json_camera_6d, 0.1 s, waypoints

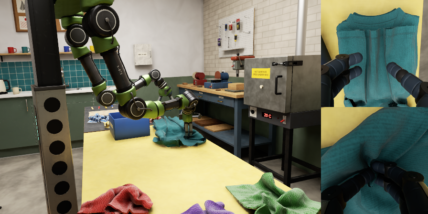R 156 168 1382, 4 98 17, 13 17 -98, 0, tips 0 -9 145, 12 5 146, -12 4 148. L 36 12 1604, 4 98 17, 100 -5 5, 36, tips 0 27 145, 12 -26 146, -12 -26 147. Base. Camera 1227, -4 -98 -17
{"right": {"position": [0.156, 0.168, 1.382], "rotation": [0.991, -0.065, 0.119, 0.128, 0.167, -0.978], "gripper": 0.000, "thumb": [0.000, -0.009, 0.145], "index": [0.012, 0.005, 0.146], "middle": [-0.012, 0.004, 0.148]}, "left": {"position": [0.036, 0.012, 1.604], "rotation": [-0.059, -0.167, 0.984, 0.997, -0.051, 0.051], "gripper": 0.036, "thumb": [0.000, 0.027, 0.145], "index": [0.012, -0.026, 0.146], "middle": [-0.012, -0.026, 0.147]}, "base": [0.000, 0.000, 0.000]}

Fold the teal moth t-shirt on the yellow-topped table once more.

{"right": {"position": [0.155, 0.170, 1.382], "rotation": [0.991, -0.066, 0.119, 0.129, 0.168, -0.977], "gripper": 0.000, "thumb": [0.000, 0.018, 0.130], "index": [0.012, -0.015, 0.135], "middle": [-0.012, -0.020, 0.134]}, "left": {"position": [0.036, 0.012, 1.604], "rotation": [-0.068, -0.167, 0.984, 0.997, -0.053, 0.060], "gripper": 0.036, "thumb": [0.000, 0.027, 0.145], "index": [0.012, -0.025, 0.146], "middle": [-0.012, -0.025, 0.147]}, "base": [0.000, 0.000, 0.000]}
